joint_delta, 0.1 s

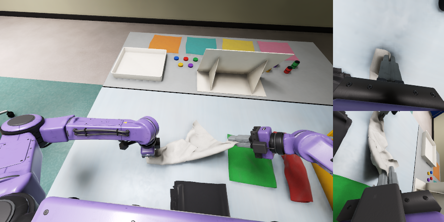R joints 114 104 49 136 -55 -50 -102, 380 -219 167, 29 72 -63, 64 34 68, 6. L joints 66 44 87 126 -83 -102 34, 344 101 46, 0 0 -100, 99 16 0, 3. Torso joints 718. Base. Head 6 54. Camera 122 7 684, 58 6 -81, 10 -100 0

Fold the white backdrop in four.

R500500500500500499501494 L501500500500501500503503 B500500500
